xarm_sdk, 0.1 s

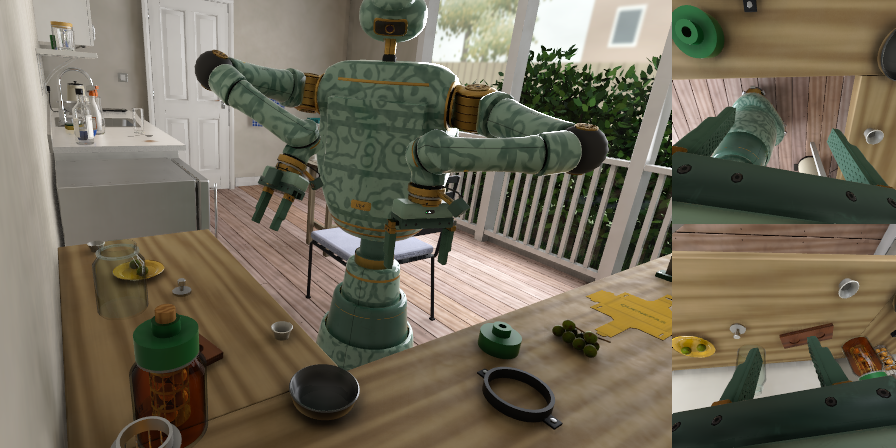R 438 -105 994, 48 -13 -87, 26 97 0, 55. L 411 241 982, 0 0 -100, 72 -70 0, 110. Base. Camera 1178 438 1304, -85 -42 -32, -46 88 7
right.set_servo_cartesian([437.5, -105.0, 993.9, -179.7, 29.7, 165.2])
right.set_gripper_position(424)
left.set_servo_cartesian([411.5, 241.2, 981.7, 179.9, 0.0, 45.8])
left.set_gripper_position(850)
base.move(0.0, 0.0, 0.0)

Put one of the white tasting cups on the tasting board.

right.set_servo_cartesian([437.7, -105.0, 993.7, -179.7, 29.7, 165.2])
left.set_servo_cartesian([411.6, 241.2, 981.6, 179.9, 0.0, 45.8])
base.move(25.6, 8.9, -0.4)
